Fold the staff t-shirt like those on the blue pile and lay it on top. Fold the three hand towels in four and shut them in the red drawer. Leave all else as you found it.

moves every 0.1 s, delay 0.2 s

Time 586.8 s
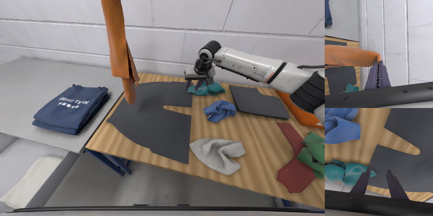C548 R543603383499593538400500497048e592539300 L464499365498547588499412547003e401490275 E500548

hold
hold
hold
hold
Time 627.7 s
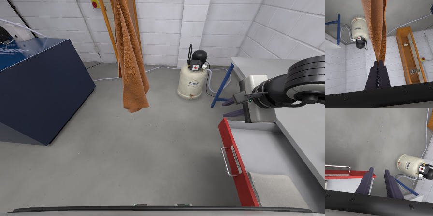C548 R566586327500587549499451587035e633536260 L474496349511547587401500513003e398492274 E500548

B541499478
B535499481
L499500499 B528500485
L499499498 B522500488
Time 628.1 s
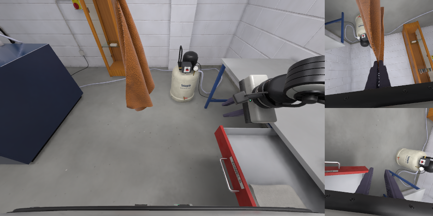C548 R566586327500587549499451587035e633536260 L474496349511547587401500513003e398492274 E500548

R499499499 Le499497497 B516500492
B509500495
B504500498
B506500500
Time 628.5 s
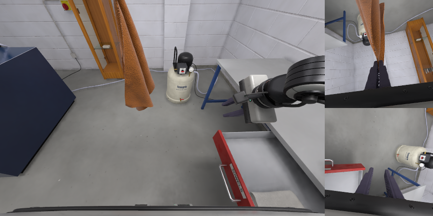C548 R566586327500587549499451587035e633537260 L473496349511547587401500513003e398492274 E500548

B513500501
B522500500
B531500500
B538500500
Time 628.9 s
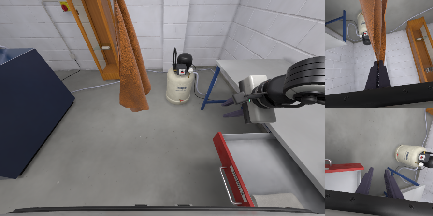C548 R566585327500587550499450587035e633537261 L473496349511547588401500513003e398492274 E500548

B545500501
B551500501
B556500501
B560500501
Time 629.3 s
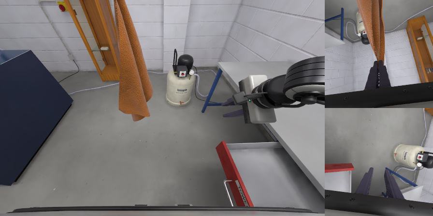C548 R566586327500587550499450587035e633537261 L473496349511547587401500513003e398492274 E500548

B564500501
B567500501
B569500501
B569500501
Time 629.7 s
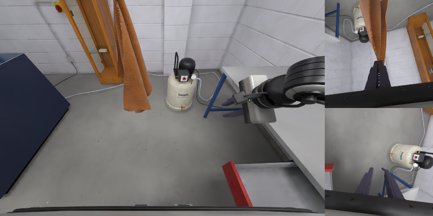C548 R566586327500587550499450587035e633537261 L473496349511547587401500513003e398492274 E500548

L500500500 B569500500
B568500500
B567500501
B564500501
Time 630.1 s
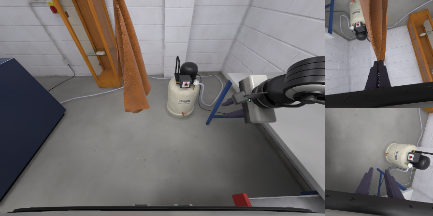C548 R566586327500587549499451587035e633537261 L473496349511547587401500513003e398492274 E500548

B559500501
B554500501
B549500501
B543500500
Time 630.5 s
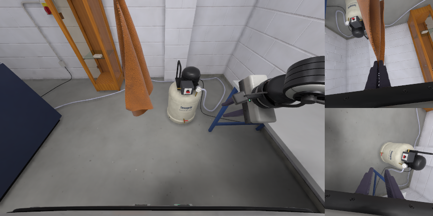C548 R566586327500587549499451587035e633537260 L473496349512547587401500513003e398492273 E500548

B536500500
B529500501
B521500501
B513500500
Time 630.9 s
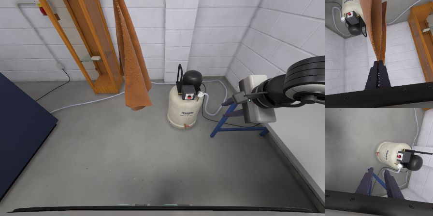C548 R566586327500587549499451587035e633537262 L473496349511547587401500513003e398492275 E500548

hold
hold
hold
hold
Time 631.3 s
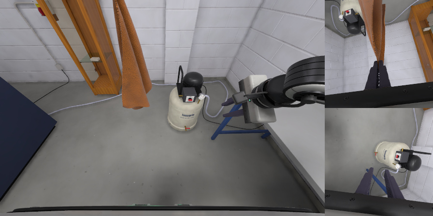C548 R566586327500587549499451587035e633537260 L473496349512547587401500513003e398492273 E500548

hold
hold
hold
hold
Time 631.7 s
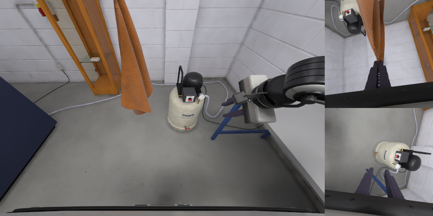C548 R566586327500587549499451587035e633537260 L473496349511547587401500513003e398492274 E500548

hold
hold
hold
hold
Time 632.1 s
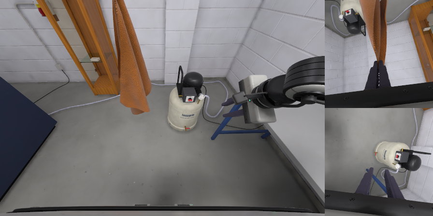C548 R566586327500587549499451587035e633537261 L473496349511547587401500513003e398492274 E500548

hold
hold
hold
hold
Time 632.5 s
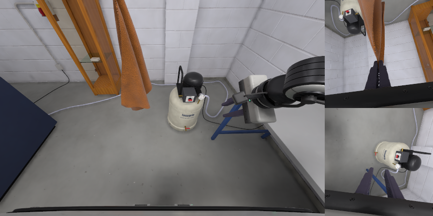C548 R566586327500587549499451587035e633537261 L473496349511547587401500513003e398492274 E500548

hold
hold
hold
hold
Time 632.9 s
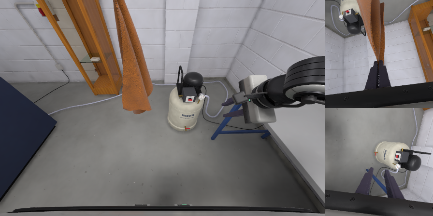C548 R566586327500587549499451587035e633537261 L473496349511547587401500513003e398492274 E500548

hold
hold
hold
hold
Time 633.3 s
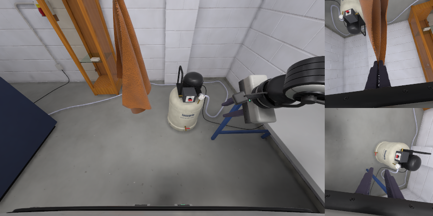C548 R566586327500587549499451587035e633537261 L473496349511547587401500513003e398492274 E500548

hold
hold
hold
hold
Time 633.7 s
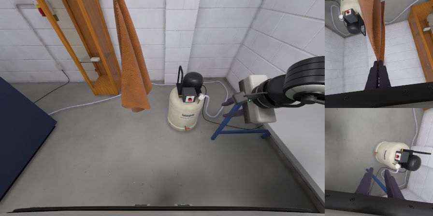C548 R566586327500587549499451587035e633537261 L473496349511547587401500513003e398492274 E500548

hold
hold
hold
hold
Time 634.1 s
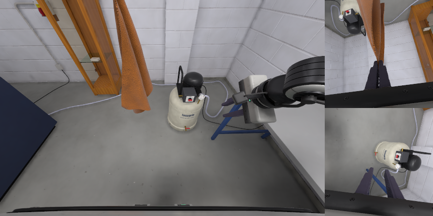C548 R566586327500587549499451587035e633537261 L473496349511547587401500513003e398492274 E500548

hold
hold
hold
hold
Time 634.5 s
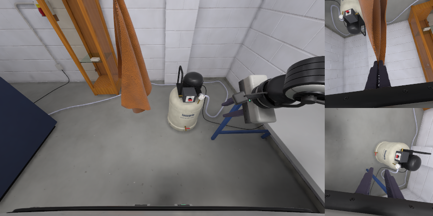C548 R566586327500587549499451587035e633537261 L473496349511547587401500513003e398492274 E500548

hold
hold
hold
hold
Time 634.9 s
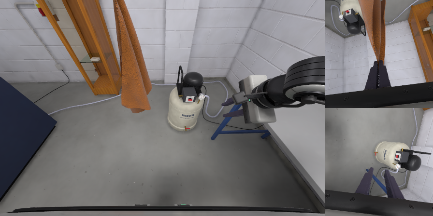C548 R566586327500587549499451587035e633537261 L473496349511547587401500513003e398492274 E500548

hold
hold
hold
hold
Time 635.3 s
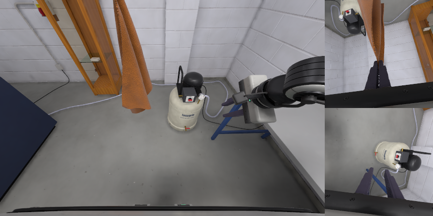C548 R566586327500587549499451587035e633537261 L473496349511547587401500513003e398492274 E500548

hold
hold
hold
hold
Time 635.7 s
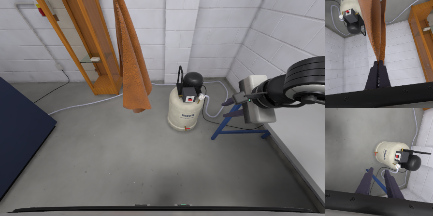C548 R566586327500587549499451587035e633537261 L473496349511547587401500513003e398492274 E500548

hold
hold
hold
B502500496
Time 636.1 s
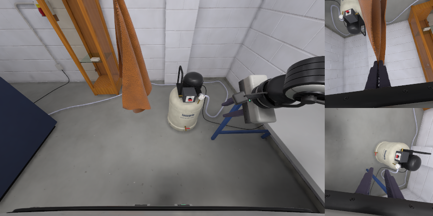C548 R566586327500587549499451587035e633537261 L473496349511547587401500513003e398492274 E500548

B508500487
B516500476
R501501501 B524499464
L502501502 B531499454
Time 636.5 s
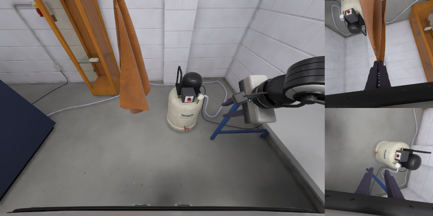C548 R566585327500587550499450587035e633537261 L473496349512547588401500513003e398492274 E500548

B537498445
B541498437
R501501500 B545497431
B548497427
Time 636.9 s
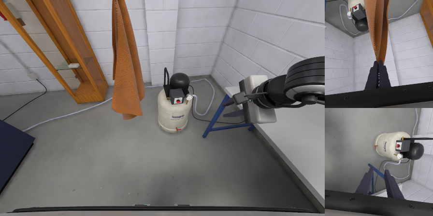C548 R566586327500587550499450587035e633537261 L474496349512547587401500513003e398492274 E500548

B550496424
L501500501 B550496423
B549496425
B547497428
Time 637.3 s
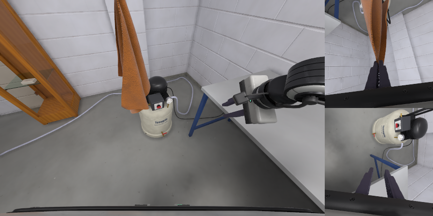C548 R567586327500587550499450587035e633537260 L474496349511547587401500513003e398492274 E500548

B544497432
B540498438
B535498446
L500499498 B529499456
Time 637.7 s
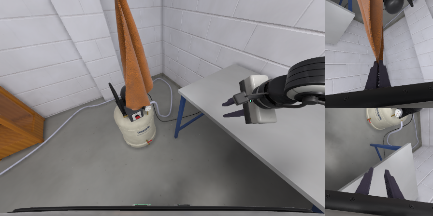C548 R566586327500587549499451587035e633537260 L474496349511547587401500513003e398492274 E500548

L499499498 B522499466
R499499500 B515500477
B508500488
R499499500 L499499498 B503500495
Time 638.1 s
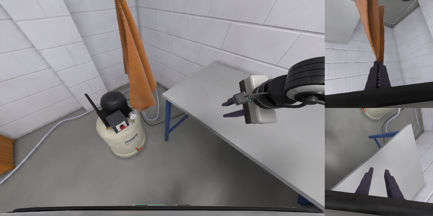C548 R566586327500587549499451587035e633537260 L474496349511547587401500513003e398492274 E500548

B503500492
B507500483
B512500473
R501501501 B516500464
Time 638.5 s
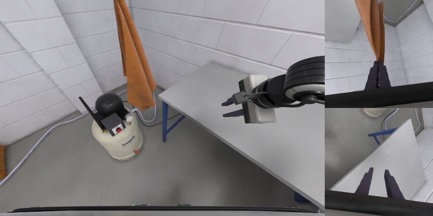C548 R566586327500587550499450587035e633537261 L474496349512547588401500513003e398492274 E500548

L501501501 B519499456
R501500499 L501500501 B522499449
L502500501 B525499442
B528498436
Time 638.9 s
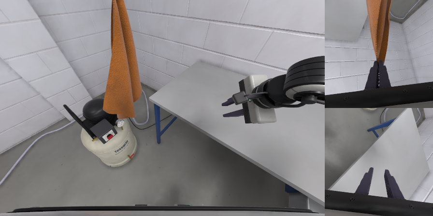C548 R566586327500587550499450587035e633537260 L474496349512547587401500513003e398492274 E500548

B530498432
B532498428
B533498424
B534497421
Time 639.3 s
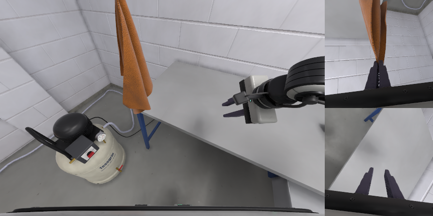C548 R566586327500587550499450587035e633537260 L474496349511547587401500513003e398492274 E500548

B534497420
B534497419
B534498420
B534498422
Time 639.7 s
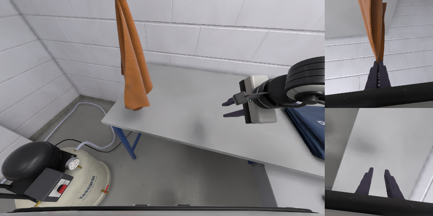C548 R566586327500587550499450587035e634537258 L474496349511547587401500513003e400492279 E500548

B533498425
B531498428
B529498433
B526498438
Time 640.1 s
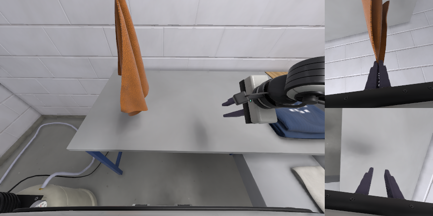C548 R566586327500587550499450587035e633537260 L474496349511547587401500513003e398492274 E500548

B524498444
B521499451
B518500459
B514500467
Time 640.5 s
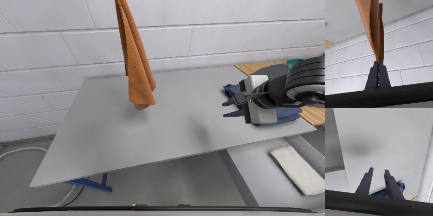C548 R566586327500587549499451587035e633537260 L474496349511547587401500513003e398492274 E500548

R499500500 L499499499 B511500475
B507500484
R499500500 L498500499 B503500493
hold
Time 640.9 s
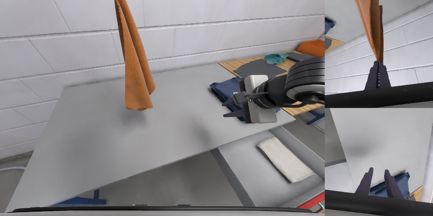C548 R566586327500587550499450587035e633537260 L474496349511547587401500513003e398492274 E500548

hold
L501500500
hold
hold
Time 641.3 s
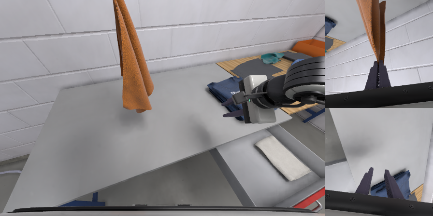C548 R566586327500587549499451587035e633537261 L473496349512547587401500513003e398492274 E500548

hold
hold
hold
hold
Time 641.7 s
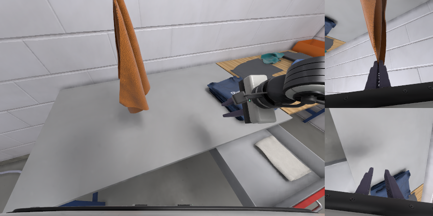C548 R566586327500587549499451587035e633537261 L473496349511547587401500513003e398492274 E500548

hold
hold
hold
hold
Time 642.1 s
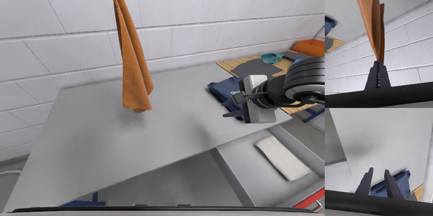C548 R566586327500587549499451587035e633537261 L473496349511547587401500513003e398492274 E500548

hold
hold
hold
hold
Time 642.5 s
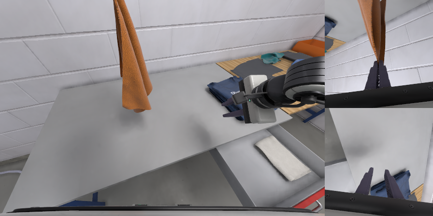C548 R566586327500587549499451587035e633537261 L473496349511547587401500513003e398492274 E500548

hold
hold
hold
hold
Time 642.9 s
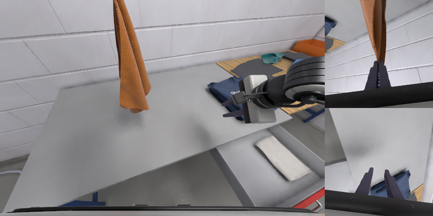C548 R566586327500587549499451587035e633537261 L473496349511547587401500513003e398492274 E500548

hold
hold
hold
hold
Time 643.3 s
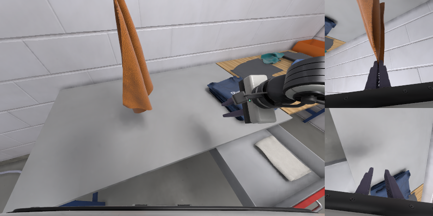C548 R566586327500587549499451587035e633537261 L473496349511547587401500513003e398492274 E500548

hold
hold
hold
hold
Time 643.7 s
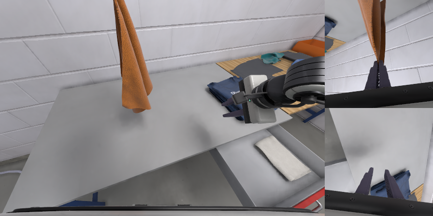C548 R566586327500587549499451587035e633537261 L473496349511547587401500513003e398492274 E500548

hold
hold
hold
hold
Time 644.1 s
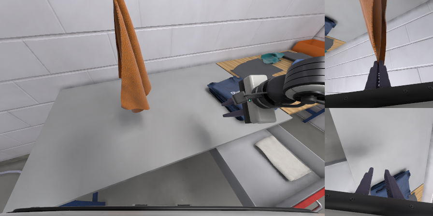C548 R566586327500587549499451587035e633537261 L473496349511547587401500513003e398492274 E500548

hold
hold
hold
hold
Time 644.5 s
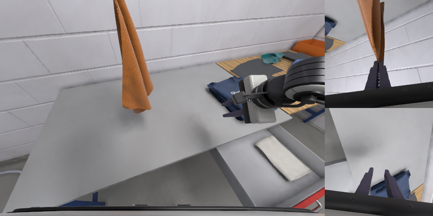C548 R566586327500587549499451587035e633537261 L473496349511547587401500513003e398492274 E500548

hold
hold
hold
hold
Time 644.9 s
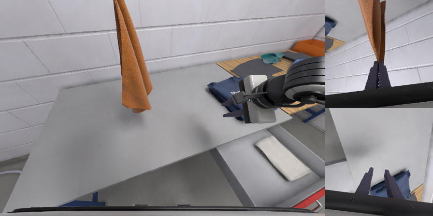C548 R566586327500587549499451587035e633537261 L473496349511547587401500513003e398492274 E500548

hold
hold
hold
hold
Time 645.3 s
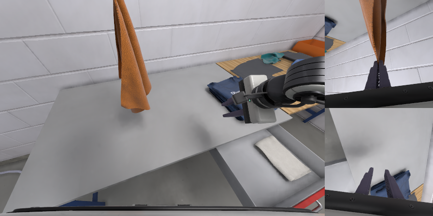C548 R566586327500587549499451587035e633537261 L473496349511547587401500513003e398492274 E500548

hold
hold
hold
hold
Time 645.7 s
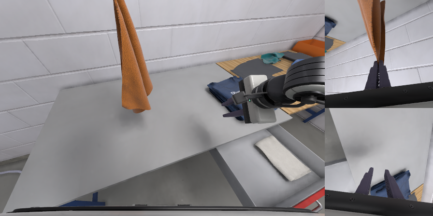C548 R566586327500587549499451587035e633537261 L473496349511547587401500513003e398492274 E500548

hold
hold
hold
hold
